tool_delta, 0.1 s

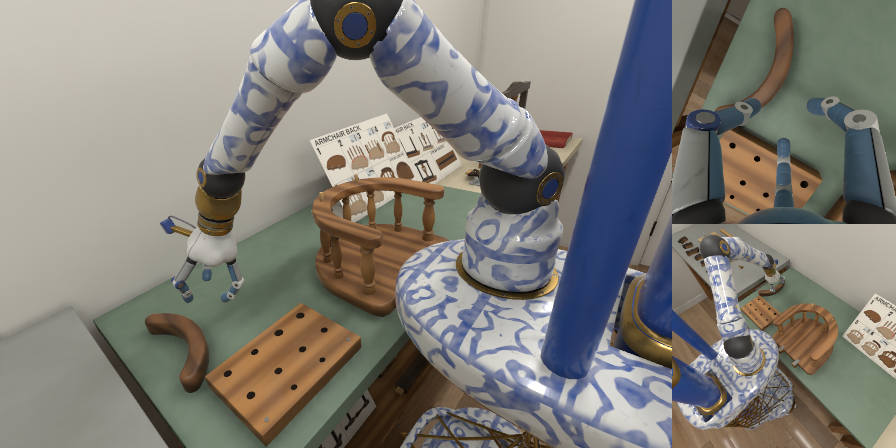R -296 410 542, -37 93 4, 62 21 75, 60, tips 0 -38 147, 33 19 147, -33 19 147. Base. Camera 537, -4 47 88, 100 9 0

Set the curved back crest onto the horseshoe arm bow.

R494488517501500513499t500500500i500500500m500500500 B500500500
